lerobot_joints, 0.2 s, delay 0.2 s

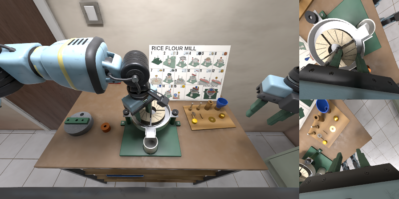R joints 140 75 -97 127 -74 100 85, 368 -341 201, 0 0 -100, -53 -85 0, 44. L joints 126 20 -97 108 -82 81 -51, 430 25 124, 3 -5 -100, -68 73 -6, 40. Torso joints 428. Base. Head 0 47. Camera 182 0 477, 68 0 -73, 0 -100 0
{"right_j1.pos": 139.7, "right_j2.pos": 74.5, "right_j3.pos": -96.9, "right_j4.pos": 127.0, "right_j5.pos": -74.2, "right_j6.pos": 100.0, "right_j7.pos": 85.2, "right_grip.pos": 40, "left_j1.pos": 125.7, "left_j2.pos": 20.2, "left_j3.pos": -97.4, "left_j4.pos": 107.6, "left_j5.pos": -82.3, "left_j6.pos": 80.7, "left_j7.pos": -50.6, "left_grip.pos": 37, "t1.pos": 427.8, "forward.pos": 0.0, "left.pos": 0.0, "turn_left.pos": 0.0, "pan.pos": 0.0, "tilt.pos": 46.9}

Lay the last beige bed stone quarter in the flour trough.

{"right_j1.pos": 139.7, "right_j2.pos": 74.5, "right_j3.pos": -96.9, "right_j4.pos": 127.0, "right_j5.pos": -74.2, "right_j6.pos": 100.0, "right_j7.pos": 85.2, "right_grip.pos": 40, "left_j1.pos": 125.0, "left_j2.pos": 20.0, "left_j3.pos": -97.9, "left_j4.pos": 107.7, "left_j5.pos": -83.1, "left_j6.pos": 80.1, "left_j7.pos": -50.4, "left_grip.pos": 31, "t1.pos": 427.8, "forward.pos": 0.0, "left.pos": 0.0, "turn_left.pos": 0.0, "pan.pos": -0.1, "tilt.pos": 46.8}
